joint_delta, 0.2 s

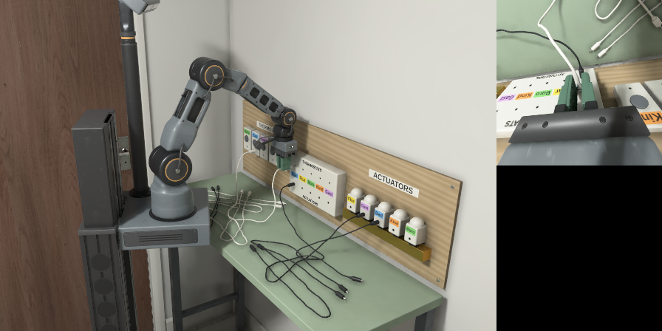R joints -23 20 107 0 51 -2, 462 174 196, 3 1 -100, -43 90 0, 11. Torso joints 576. Base. Camera 158 -1516 837, 10 93 -35, 99 -10 0

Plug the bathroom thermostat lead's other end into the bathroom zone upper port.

R500515477500506500489 B500500500
